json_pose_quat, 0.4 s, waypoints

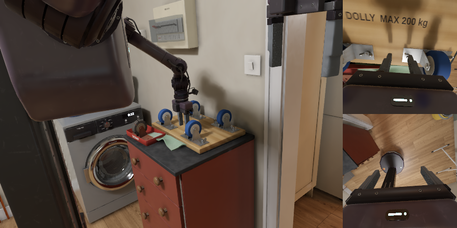R 394 -202 441, 0 0 -100, 0 -100 0, 110. L 375 527 75, 0 0 -100, 32 -95 0, 42. Base. Camera 115 -538 513, 18 93 -33, 97 -22 -11
{"right": {"position": [0.394, -0.202, 0.441], "rotation": [0.000, 1.000, 0.000, -0.001], "gripper": 0.110}, "left": {"position": [0.375, 0.527, 0.075], "rotation": [0.002, -0.987, -0.161, 0.001], "gripper": 0.042}, "base": [0.000, 0.000, 0.000]}

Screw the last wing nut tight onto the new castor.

{"right": {"position": [0.395, -0.202, 0.441]}, "left": {"position": [0.375, 0.500, 0.060], "rotation": [0.002, -0.992, -0.129, 0.001]}}
